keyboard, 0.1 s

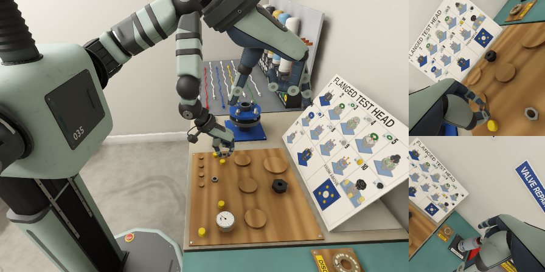R 80 146 276, -1 100 0, 99 1 -12, 61, tips 13 -11 103, 13 89 104, 5 37 62, -9 34 56. L 36 498 571, 0 100 -1, -100 0 -3, 6, tips 13 -26 104, 13 -53 105, 6 -38 53, -8 -35 48. Base. Camera 573, -4 59 81, 100 6 0

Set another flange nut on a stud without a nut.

R> x1 L> d3 r8 w10 q4 x6
